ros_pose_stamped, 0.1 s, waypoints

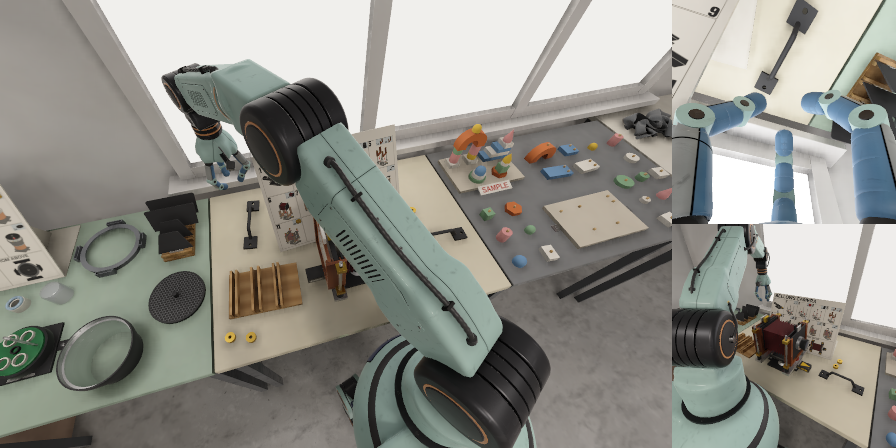R 633 191 219, 0 0 -100, 36 93 1, 36, tips 0 -26 146, 22 13 147, -22 13 146. Base. Camera 33 177 771, 50 -26 -83, -46 -89 0
pose: {position: {x: 0.6329, y: 0.1912, z: 0.2195}, orientation: {x: 0.184, y: 0.983, z: 0.003, w: 0.002}}
gripper: {position: 0.0360}
thumb: {thumb_x: 0.0000, thumb_y: -0.0261, thumb_z: 0.1462}
index: {index_x: 0.0225, index_y: 0.0129, index_z: 0.1466}
middle: {middle_x: -0.0225, middle_y: 0.0130, middle_z: 0.1460}
base: {forward: 0.0000, left: 0.0000, turn_left: 0.000}

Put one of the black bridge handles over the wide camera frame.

pose: {position: {x: 0.6315, y: 0.1909, z: 0.1999}, orientation: {x: 0.180, y: 0.984, z: 0.002, w: 0.005}}
thumb: {thumb_x: 0.0000, thumb_y: -0.0262, thumb_z: 0.1462}
index: {index_x: 0.0226, index_y: 0.0129, index_z: 0.1465}
middle: {middle_x: -0.0226, middle_y: 0.0130, middle_z: 0.1460}
base: {forward: -0.0001, left: -0.0002, turn_left: 0.000}
